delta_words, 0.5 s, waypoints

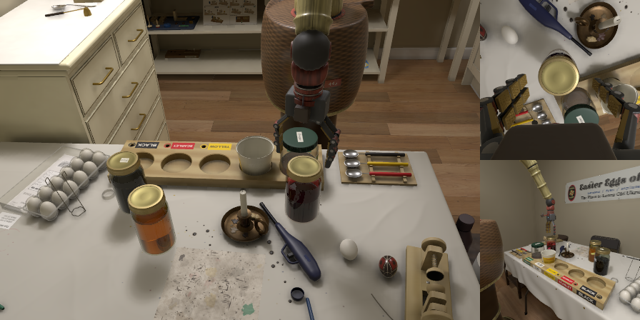R 125 629 788, 0 100 1, -91 -1 42, 116. Camera 837, -4 63 78, 100 6 0

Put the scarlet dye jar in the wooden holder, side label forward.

R right 3 down 104 ccw 1
